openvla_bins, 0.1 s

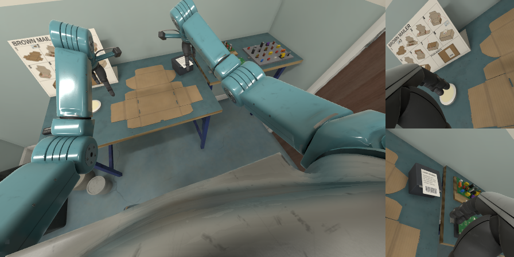R -13 -321 612, 6 56 82, 15 -82 55, 96, tips 15 -12 123, 21 106 124, 4 106 125. L -354 -170 523, -1 59 81, 70 58 -42, 96, tips 15 12 123, 21 -106 124, 4 -106 125. Base. Camera 1392, 0 -50 -86

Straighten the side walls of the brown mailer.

126 126 128 127 130 130 255 128 128 128 128 128 128 128 128 128 126 125 129 126 127 126 255 128 128 128 128 128 128 128 128 128 128 128 128
